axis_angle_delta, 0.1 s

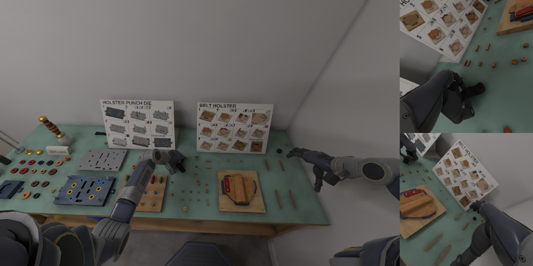R 408 -379 232, 0 0 -100, 94 34 0, 96, tips 15 -28 114, 22 121 114, 4 122 116, -12 122 112, -28 115 94. L 532 148 11, 0 0 -100, -77 64 0, 12, tips 17 -27 106, 18 -64 108, 6 -44 71, -10 -41 64, -22 -40 57. Base. Head 3 48. Camera 112 3 768, 67 4 -74, 5 -100 0

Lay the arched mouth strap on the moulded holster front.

right position: 0.0 0.0 0.0; thumb: 0.0 0.0 0.0; middle: 0.0 0.0 0.0; ring: 0.0 0.0 0.0; little: -0.1 0.3 -0.3
left gripper: 0.5; thumb: 0.1 -0.4 -0.2; index: 0.1 0.5 -0.2; middle: 0.0 0.0 -0.3; ring: 0.0 0.0 -0.2; little: 0.1 0.0 -0.2
base: 0.0 0.0 0.0
head: 0.1 0.0
